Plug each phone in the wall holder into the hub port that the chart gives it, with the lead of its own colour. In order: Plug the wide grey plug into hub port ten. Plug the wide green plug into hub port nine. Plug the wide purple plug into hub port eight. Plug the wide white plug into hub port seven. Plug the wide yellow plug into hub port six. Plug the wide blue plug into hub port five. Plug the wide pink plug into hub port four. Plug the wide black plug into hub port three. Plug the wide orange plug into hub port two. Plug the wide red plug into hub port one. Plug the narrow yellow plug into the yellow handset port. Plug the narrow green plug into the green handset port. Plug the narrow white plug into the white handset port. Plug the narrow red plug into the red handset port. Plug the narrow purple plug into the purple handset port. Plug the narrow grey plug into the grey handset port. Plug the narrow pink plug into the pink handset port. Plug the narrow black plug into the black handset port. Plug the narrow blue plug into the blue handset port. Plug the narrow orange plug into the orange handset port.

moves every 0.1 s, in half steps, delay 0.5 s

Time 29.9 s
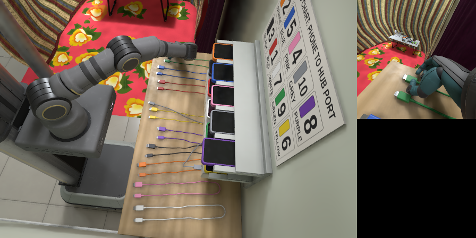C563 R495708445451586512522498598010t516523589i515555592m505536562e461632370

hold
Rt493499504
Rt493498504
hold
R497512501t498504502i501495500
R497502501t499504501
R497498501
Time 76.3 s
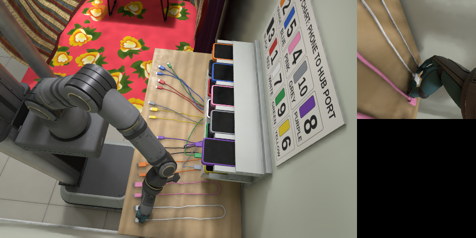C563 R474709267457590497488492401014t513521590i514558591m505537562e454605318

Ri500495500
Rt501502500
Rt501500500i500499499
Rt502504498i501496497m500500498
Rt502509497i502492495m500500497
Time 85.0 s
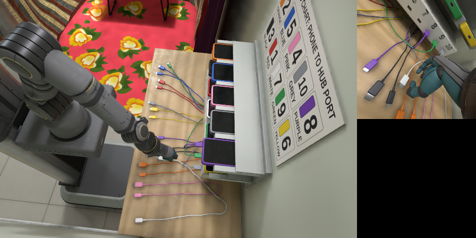C563 R492699310486599498598514487014t514520591i514558592m505537562e429586326

R503500497521426501500
R506500496520426503500
R506500496521426505500
R508500496522428510500
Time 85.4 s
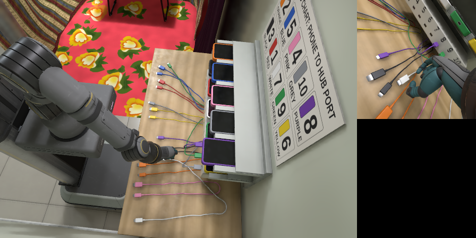C563 R493699310487599502595512530014t514520591i514558592m505537562e430588319

R508500496521428512500
R510502497520430515500
R511502498518432517500
R511508499514444515500
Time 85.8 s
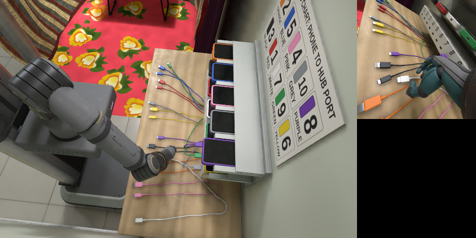C563 R493699309485599507573507568014t514520591i514558592m505537562e435593311

R508518503509460511500
R505522504506478506500
R501516503503490503500
hold
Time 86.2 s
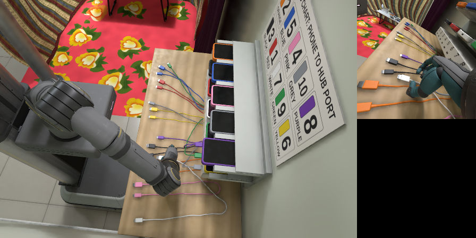C563 R494699309475596510539500592014t514520591i514558592m505537562e444602305

hold
hold
hold
R492508512
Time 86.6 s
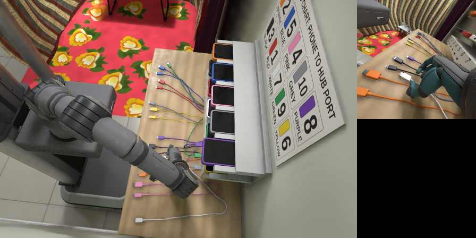C563 R495702309467594509518497598014t514520591i514558592m505537562e452612303

R483518519500502500500
R480530521
R485536514500502500500
R491536508
R496530505
hold
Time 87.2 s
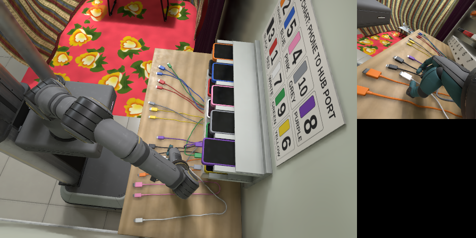C563 R495702309467594509517496599014t514520591i514558592m505537562e452613303

hold
hold
Rt499501501
hold
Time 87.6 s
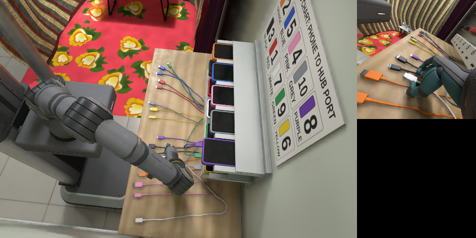C563 R492708312467594510518496598014t514520591i514558592m505537562e452614303

Rt499501502
Rt499501502
R499508502
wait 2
Rt498501502
hold
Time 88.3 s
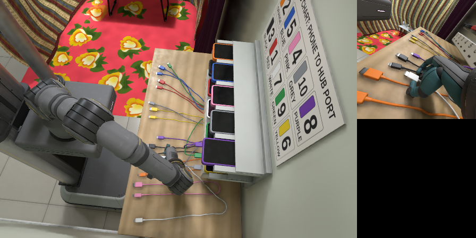C563 R492709312467594509518497598014t515520590i514558592m505537562e453614303

R497506501t499500501i501495500
R497500501t499500500
R499498502i500495500
R499498502i500495500
R497500501i500495500
R494506500500502500500i501495500
R494508500i501495500
R494510500i501495500
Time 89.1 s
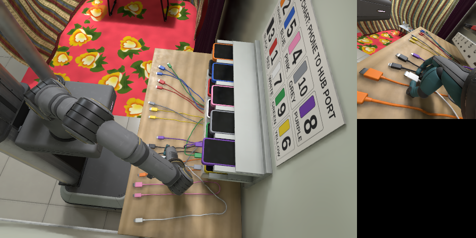C563 R492709312467594509518497598012t514521590i515554592m505537562e453614303

Rt501502500i500498499
Rt501504500i500497498m500500497
hold
hold
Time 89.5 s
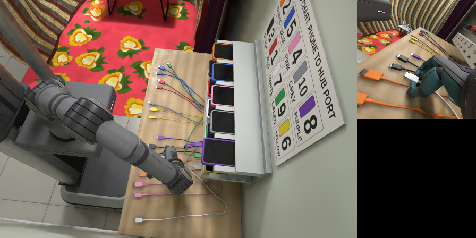C563 R492709312467594509518497598009t513521590i515549592m506537562e452614303

Rm500500497
Ri501495498
hold
Rt501502500m500500498
